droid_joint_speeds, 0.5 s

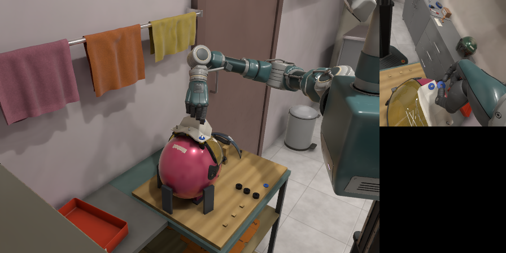R joints 49 67 -37 98 112 -95 -71, 447 -280 1126, 2 0 -100, -16 99 -1, 7, tips 18 31 106, 18 62 108, 6 45 64, -10 42 58, -22 41 52. Torso joints 824. Base. Camera 308 642 1639, 17 -85 -50, -98 -19 0

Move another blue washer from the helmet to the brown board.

[-0.53, 0.98, -0.23, 0.65, 0.48, 0.95, -0.31, 1.00, 0.000, 0.000, 0.000, 0.000, 0.000, 0.000, 0.000, 0.000, 0.000, 0.000, 0.000, 0.000, 0.000, 0.000, 0.000, 0.005, 0.000, 0.000, 0.000]
